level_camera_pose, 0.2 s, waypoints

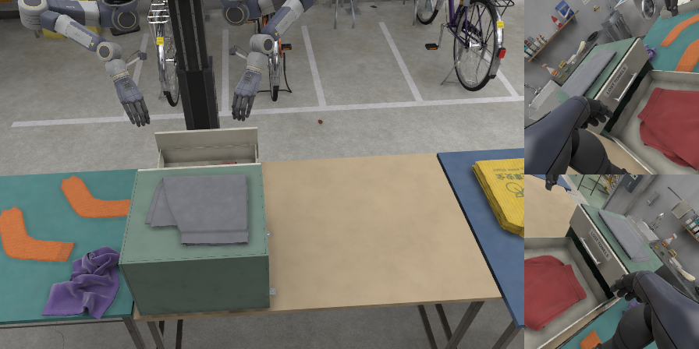R -458 1025 1329, 5 100 -8, 55 -9 -83, 87, tips 15 -4 124, 22 98 125, 4 97 125, -13 98 122, -28 98 106. L -91 1024 1351, -4 100 -8, 45 9 89, 87, tips 15 4 125, 21 -98 125, 4 -97 125, -13 -98 122, -27 -96 107. Base. Camera 2181, -2 71 70, 100 2 0
R385756582505600492555491417087t500500500i500500500m500500500r500500500l500500500 L477756588496600492545509589087t500500500i500500500m500500500r500500500l500500500 B500500500

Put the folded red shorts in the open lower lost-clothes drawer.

R385756582505599491555490417089t500498500i500501500m500502500r500502500l500502499 L478755588496600492545509589089t500501500i500499500m500498500r500499500l500496498 B500499500
